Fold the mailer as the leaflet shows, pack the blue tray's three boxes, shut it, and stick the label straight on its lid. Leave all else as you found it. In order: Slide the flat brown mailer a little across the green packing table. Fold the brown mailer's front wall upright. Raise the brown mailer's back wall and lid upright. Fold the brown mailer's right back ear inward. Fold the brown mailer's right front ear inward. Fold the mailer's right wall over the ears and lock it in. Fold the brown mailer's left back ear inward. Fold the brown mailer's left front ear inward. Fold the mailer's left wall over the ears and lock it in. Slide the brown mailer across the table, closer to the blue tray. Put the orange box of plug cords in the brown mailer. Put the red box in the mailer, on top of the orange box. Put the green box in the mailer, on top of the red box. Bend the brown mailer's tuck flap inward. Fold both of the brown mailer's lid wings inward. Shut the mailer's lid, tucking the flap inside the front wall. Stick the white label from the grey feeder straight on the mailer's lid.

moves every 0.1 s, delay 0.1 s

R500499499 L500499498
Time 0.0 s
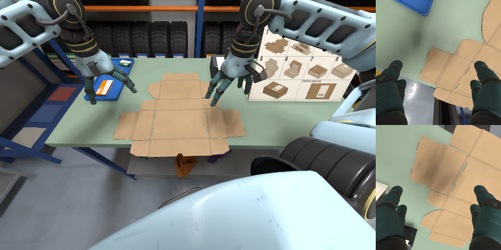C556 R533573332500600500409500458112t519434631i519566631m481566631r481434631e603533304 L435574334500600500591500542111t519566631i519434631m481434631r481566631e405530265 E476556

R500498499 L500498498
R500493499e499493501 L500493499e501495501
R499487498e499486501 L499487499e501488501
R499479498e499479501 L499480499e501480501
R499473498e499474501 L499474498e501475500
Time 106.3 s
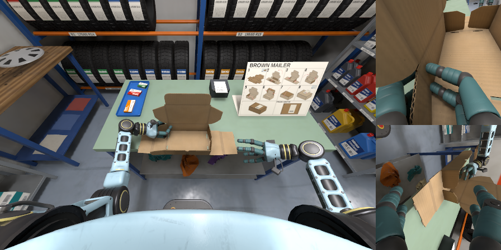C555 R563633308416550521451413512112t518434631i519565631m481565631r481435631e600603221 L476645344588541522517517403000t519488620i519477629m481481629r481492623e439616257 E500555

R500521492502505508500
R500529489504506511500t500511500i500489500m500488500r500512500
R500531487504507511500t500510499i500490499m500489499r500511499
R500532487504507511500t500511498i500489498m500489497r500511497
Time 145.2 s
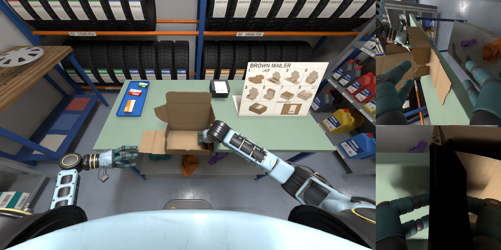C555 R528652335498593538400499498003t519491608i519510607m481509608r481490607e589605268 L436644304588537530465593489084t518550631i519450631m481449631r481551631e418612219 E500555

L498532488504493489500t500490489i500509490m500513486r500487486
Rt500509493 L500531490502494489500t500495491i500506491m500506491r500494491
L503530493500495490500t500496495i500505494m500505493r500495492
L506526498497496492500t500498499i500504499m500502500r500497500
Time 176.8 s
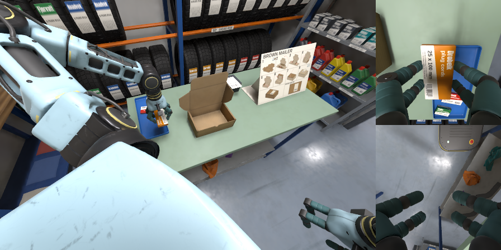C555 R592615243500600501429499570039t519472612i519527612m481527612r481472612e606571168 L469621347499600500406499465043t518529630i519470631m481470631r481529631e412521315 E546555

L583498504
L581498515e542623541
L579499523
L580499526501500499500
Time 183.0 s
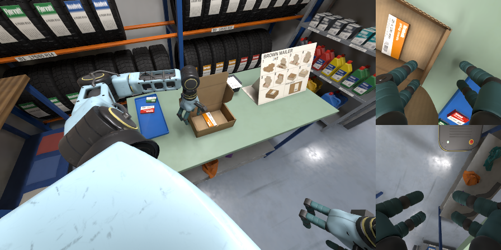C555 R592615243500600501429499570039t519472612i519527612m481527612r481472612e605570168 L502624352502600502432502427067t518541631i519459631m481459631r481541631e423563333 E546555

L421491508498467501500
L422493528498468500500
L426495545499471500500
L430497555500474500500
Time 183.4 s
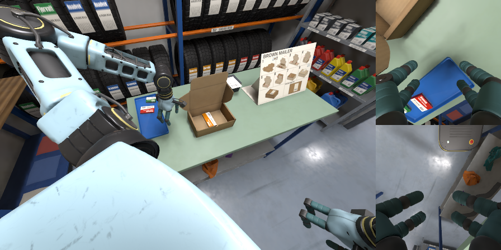C555 R592615243500600501429499570039t519472612i519527612m481527612r481472612e605571168 L474621351500600500467500406067t518542631i519459631m481459631r481541631e415526322 E546555

L433498559500476500500
L435500560501477500500
L437503560501478501500
L445511552501481501500
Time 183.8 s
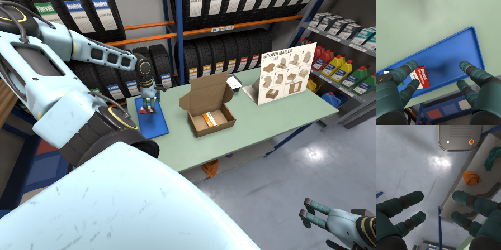C555 R592615243500600501429499570039t519472612i519527612m481527612r481472612e606571168 L452620369501600499495499400067t518542631i519459631m481459631r481541631e413523318 E546555

L460524536501487501500
L477529520501492501500
L489522508
hold
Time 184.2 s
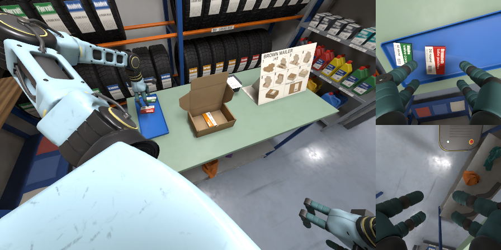C555 R592615243500600501429499570039t519472612i519527612m481527612r481472612e606571168 L437626383501600499512499401067t518542631i519458631m481459631r481541631e414531322 E546555

hold
hold
hold
hold
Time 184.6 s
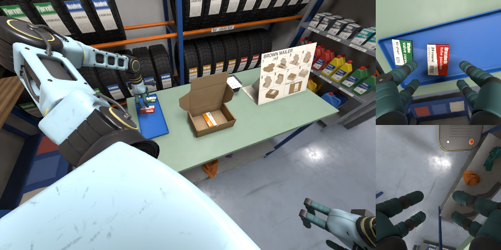C555 R592615243500600501429499570039t519472612i519527612m481527612r481472612e606571168 L436629384500600500514500401067t518542631i519458631m481459631r481541631e414533323 E546555

hold
L501499498
hold
hold
L501499498
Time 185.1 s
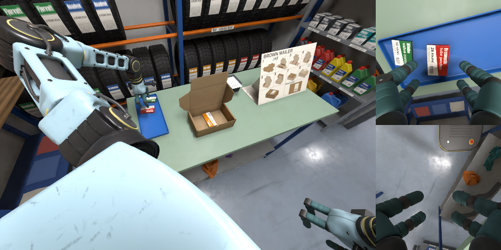C555 R592615243500600501429499570039t519472612i519527612m481527612r481472612e606571168 L436629384500600500514500401067t518542631i519458631m481459631r481541631e414533323 E546555

hold
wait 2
L498513499500501500500r500501500
L497527500500502500500
L497537500
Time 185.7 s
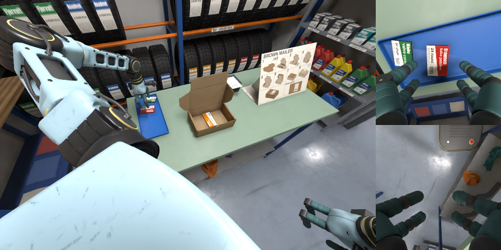C555 R592615243500600501429499570039t519472612i519527612m481527612r481472612e606571168 L436630384500600500513500401067t518542631i519458631m481459631r481541631e414533323 E546555

L498540500500502500500
L498537499
L499531498
L500520498
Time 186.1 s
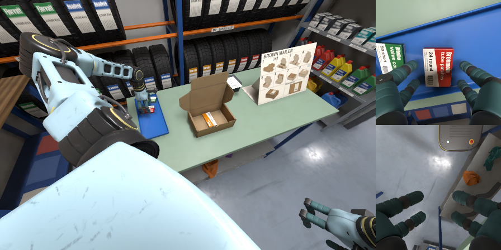C555 R592615243500600501429499570039t519472612i519527612m481527612r481472612e606571168 L435643384500600499511499401067t518542631i519458631m481459631r481542631e415541327 E546555

L500511498
hold
L500501498
hold
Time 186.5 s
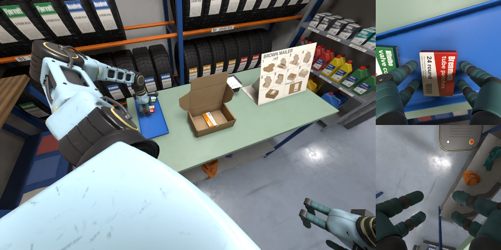C555 R592615243500600501429499570039t519472612i519527612m481527612r481472612e606571168 L435648384500600500511500401067t518542631i519458631m481459631r481542631e415545328 E546555

hold
Lt500494500i500505500m500505500r500495500
hold
Li500505500m500505500
Lt500495500i500505500m500505500r500495500
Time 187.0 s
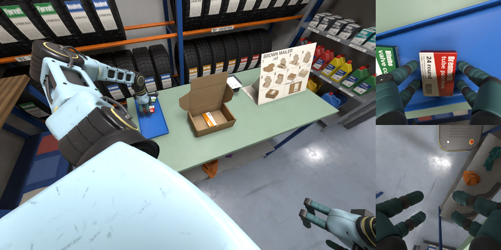C555 R592615243500600501429499570039t519472612i519527612m481527612r481472612e606571168 L435648384500600500511500401060t518537631i519461631m481461631r481539631e415545328 E546555

Lt500495500i500505500m500505500r500495500
Lt500495500i500505500m500505500r500495500
Lt500495500i500505500m500505500r500495500
Lt500501500i500501500m500505500r500495500
Lt500501500m500501500r500495500
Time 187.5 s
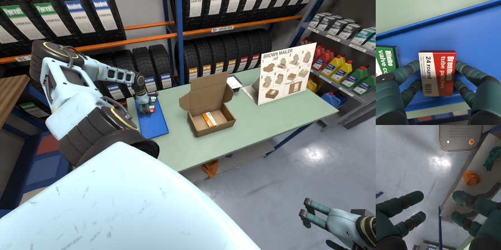C555 R592615243500600501429499570039t519472612i519527612m481527612r481472612e606571168 L435648384500600500511500401052t518533631i519464631m481464631r481535631e415545328 E546555

Lt500500501r500499500
Lt500490498i500513498m500513498r500488498
Lt500482496i500526494m500526494r500475494
Lt500476493i500535489m500535489r500466489
Lt500478494
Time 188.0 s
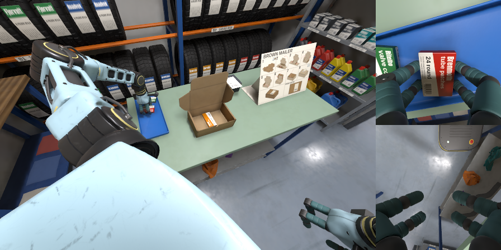C555 R592615243500600501429499570039t519472612i519527612m481527612r481472612e606571168 L435648384500600500511500401049t518531630i519466631m481466631r481531631e415545328 E546555

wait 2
L500482499
L500461498
L502438497500501500500
L508427490500503500500
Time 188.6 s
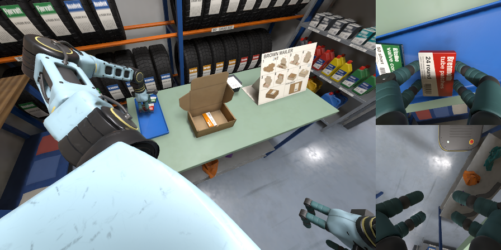C555 R592615243500600501429500570039t519472612i519527612m481527612r481472612e606571167 L436641384500600500511500401048t518531630i519466631m481466631r481531631e415541326 E546555

L523435476500508500500
L539453460500513500500
L552473448499518500500
L558488442499520500500
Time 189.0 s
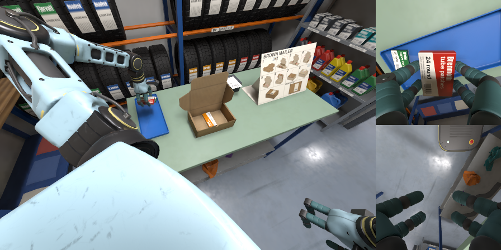C555 R592615243500600501429499570039t519472612i519527612m481527612r481472612e606571168 L442623379500600501504501400048t518531630i519466631m481466631r481531631e413527320 E546555

L561495439499521500500
L563498438499522500500
L566499441499523499500
L569499448499525499500
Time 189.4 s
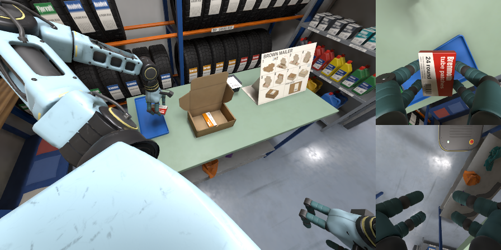C555 R592615243500600501429499570039t519472612i519527612m481527612r481472612e606571168 L464620358499600501478501402048t518531630i519466631m481466631r481531631e414522318 E546555

L572499464499528499500
L574499480499530499500
L572499499500529499500e525621534
L570499513500529498500e544628525
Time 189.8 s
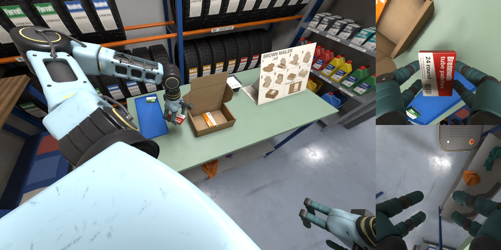C555 R592615243500600501429499570039t519472612i519527612m481527612r481472612e605571168 L484620347499600500452499412048t518531630i519466631m481466631r481531631e417537328 E546555

L572499521500530499500e567610520
L577499524501532500500
L580500525501534500500
L578504526502534500500
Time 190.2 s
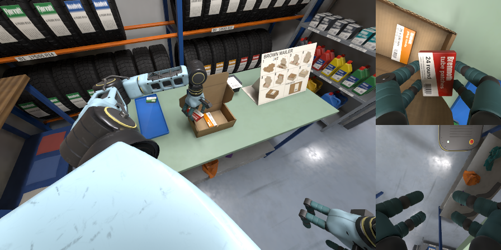C555 R592615243500600501429500570039t519472612i519527612m481527612r481472612e606571168 L511621354500600499423499437048t518531630i519466631m481466631r481531631e434574335 E546555

L565513523502529500500
L544526518502520500500
L523536512502512499500
L509542508
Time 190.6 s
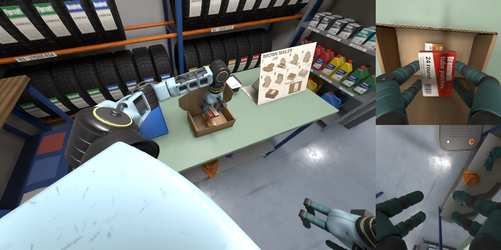C555 R591615243500600501429499570039t519472612i519527612m481527612r481472612e605571168 L530626362499600498407499462048t518531630i519466631m481466631r481531631e457582338 E546555

L501544506
L498544506
L498537505
L498524503
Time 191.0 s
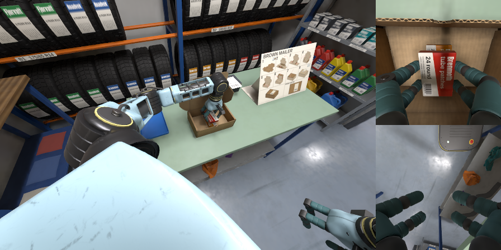C555 R592615243500600501429499570039t519472612i519527612m481527612r481472612e605570168 L532640364500600499406500465048t518531630i519466631m481466631r481531631e461586336 E546555

hold
L498504500
hold
L499500500501500500500
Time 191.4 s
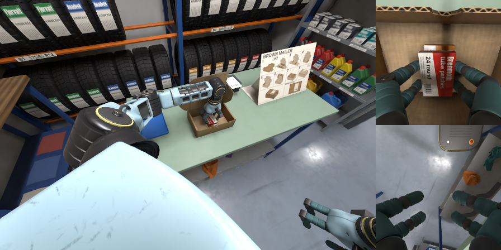C555 R591615243500600501429499570039t519472612i519527612m481527612r481472612e605571168 L532645365500600500406500465048t518531630i519466631m481466631r481531631e461588335 E546555

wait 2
Lt500483496i500528492m500528492r500474492
Lt500494499i500511498m500511498r500490498
Lt500501500i500499500m500499500r500501500
Lt500503500i500497500m500497500r500503500
Lt500504500i500495500m500495500r500504500
